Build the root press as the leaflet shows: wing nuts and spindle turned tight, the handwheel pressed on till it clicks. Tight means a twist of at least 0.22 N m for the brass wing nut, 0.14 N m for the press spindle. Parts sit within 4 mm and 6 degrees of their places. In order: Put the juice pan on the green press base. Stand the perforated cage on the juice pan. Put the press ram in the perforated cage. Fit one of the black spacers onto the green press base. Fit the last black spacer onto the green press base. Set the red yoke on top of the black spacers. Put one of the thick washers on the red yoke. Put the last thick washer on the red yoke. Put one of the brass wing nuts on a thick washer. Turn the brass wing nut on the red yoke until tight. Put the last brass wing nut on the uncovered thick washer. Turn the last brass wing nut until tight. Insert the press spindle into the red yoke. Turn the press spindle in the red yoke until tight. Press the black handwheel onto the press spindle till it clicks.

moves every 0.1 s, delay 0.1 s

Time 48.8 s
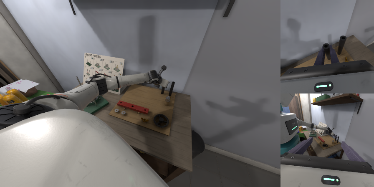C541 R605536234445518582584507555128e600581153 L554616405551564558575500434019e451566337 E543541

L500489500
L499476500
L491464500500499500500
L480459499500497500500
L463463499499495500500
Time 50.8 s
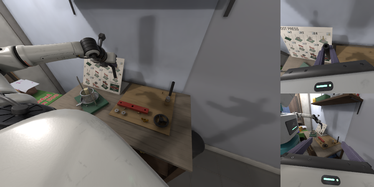C541 R605536234445518582583507555128e600581153 L450570402505564577600500493019e388526303 E543541

L438485497499488500500
L439485497500488500500
L438486497500488500500
L438487498500490501500
L438489498500490501500e493496476
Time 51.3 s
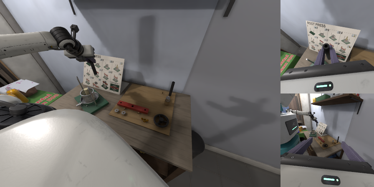C541 R605536234445518582584507555128e600581153 L415562401489564576599500515019e382519287 E543541

L438491498500491500500
L441494498500492500500
L448498498500494501500
L466509499500496501500
L485517500
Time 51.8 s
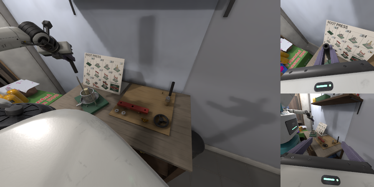C541 R605537234445518582584507555128e600581153 L387562400479565573596500527019e380519278 E543541

L495512500
hold
L501500499
L501500500
hold
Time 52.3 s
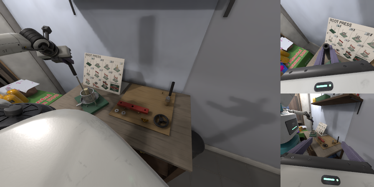C541 R605537234445518582584507555128e600581153 L385565400478564573596500528019e380519278 E543541

hold
L500501500
L501503500
L501505500500500499500
L500506500
L500505500
